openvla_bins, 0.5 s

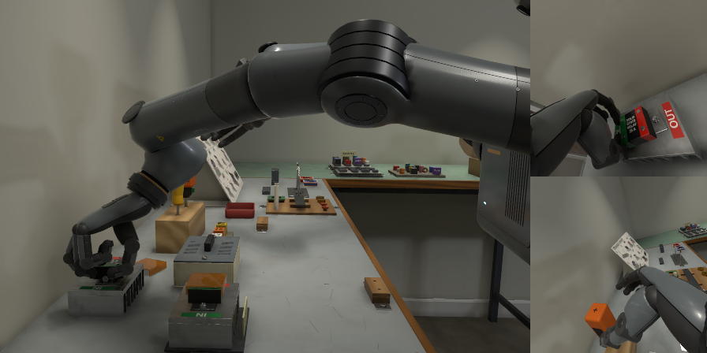R -124 -98 1088, -82 55 14, 6 -15 99, 80, tips 16 -1 124, 28 95 125, 6 95 125, -17 95 121. L -246 154 709, -5 100 -2, 92 5 39, 6, tips 17 -28 108, 25 -58 108, 6 -44 69, -13 -41 61. Base. Camera 1160, 1 -99 -15

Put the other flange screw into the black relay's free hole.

128 128 128 128 128 128 212 128 128 128 128 128 128 128 128 128 128 128 128 128 124 126 128 128 128 14 129 127 129 128 128 128 128 128 128 128 128 128 128 128 128
